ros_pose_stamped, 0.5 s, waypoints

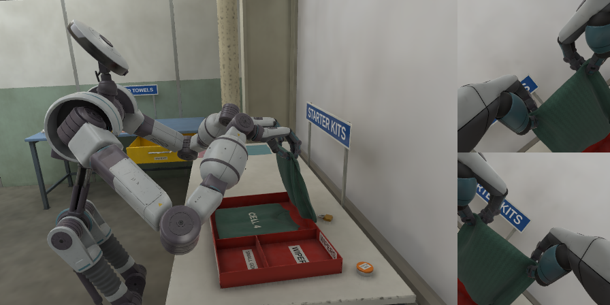R 785 -120 1141, 50 0 -87, 85 19 49, 2, tips 27 49 152, 30 73 155, 6 70 154. L 781 70 1140, 51 0 -86, -85 17 -50, 3, tips 18 -44 153, 29 -67 154, 6 -68 155. Base. Camera 418 -1310 1539, 10 95 -29, 99 -11 -4
right_pose: {position: {x: 0.7854, y: -0.1195, z: 1.1408}, orientation: {x: 0.615, y: 0.745, z: 0.165, w: 0.198}}
right_gripper: {position: 0.0020}
right_thumb: {thumb_x: 0.0269, thumb_y: 0.0494, thumb_z: 0.1516}
right_index: {index_x: 0.0298, index_y: 0.0732, index_z: 0.1546}
right_middle: {middle_x: 0.0056, middle_y: 0.0704, middle_z: 0.1538}
left_pose: {position: {x: 0.7809, y: 0.0698, z: 1.1395}, orientation: {x: -0.620, y: 0.739, z: -0.168, w: 0.203}}
left_gripper: {position: 0.0029}
left_thumb: {thumb_x: 0.0175, thumb_y: -0.0444, thumb_z: 0.1528}
left_index: {index_x: 0.0291, index_y: -0.0670, index_z: 0.1541}
left_middle: {middle_x: 0.0060, middle_y: -0.0683, middle_z: 0.1553}
base: {forward: 0.0000, left: 0.0000, turn_left: 0.000}

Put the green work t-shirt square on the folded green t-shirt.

right_pose: {position: {x: 0.7155, y: -0.1205, z: 1.0901}, orientation: {x: 0.615, y: 0.746, z: 0.163, w: 0.197}}
right_gripper: {position: 0.0000}
right_thumb: {thumb_x: 0.0249, thumb_y: 0.0712, thumb_z: 0.1425}
right_index: {index_x: 0.0292, index_y: 0.0550, index_z: 0.1474}
right_middle: {middle_x: 0.0059, middle_y: 0.0634, middle_z: 0.1504}
left_pose: {position: {x: 0.7110, y: 0.0689, z: 1.0887}, orientation: {x: -0.621, y: 0.739, z: -0.166, w: 0.201}}
left_gripper: {position: 0.0000}
left_thumb: {thumb_x: 0.0244, thumb_y: -0.0731, thumb_z: 0.1419}
left_index: {index_x: 0.0288, index_y: -0.0498, index_z: 0.1468}
left_middle: {middle_x: 0.0060, middle_y: -0.0571, middle_z: 0.1495}
base: {forward: 0.0001, left: 0.0000, turn_left: 0.000}
